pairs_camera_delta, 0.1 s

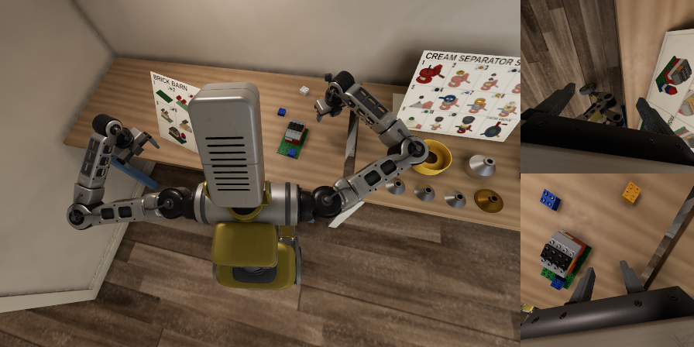R 261 -231 931, 3 24 97, 91 -40 7, 46. L -447 -64 900, 9 39 92, 59 -77 27, 110. Base. Camera 907, -10 -39 -92

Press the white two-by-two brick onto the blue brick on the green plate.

R: position x=-1 y=-1 z=+0 rotation rx=+0.0 ry=-0.2 rz=-0.4 | L: position x=+0 y=+0 z=+0 | base forward=+0 left=+0 turn_left=+6.4
